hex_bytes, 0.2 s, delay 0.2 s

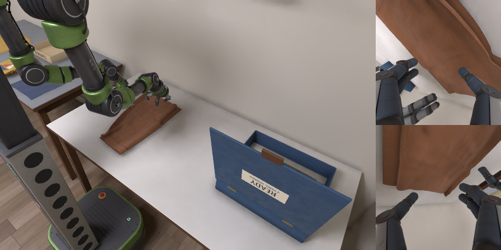R -159 850 1152, -25 80 54, -96 -26 -5, 81, tips 0 -50 146, 12 48 147, -12 48 147. L -305 870 1128, 46 82 -35, -12 44 89, 80, tips 0 49 146, 12 -48 147, -12 -48 147. Base. Camera 965, 1 67 74, 100 -2 0

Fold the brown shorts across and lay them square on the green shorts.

89783C8077FF8FB6C95B080080080080080080080080080082383E7FD7AB8D092C5C5800800800800800800800800800800800800
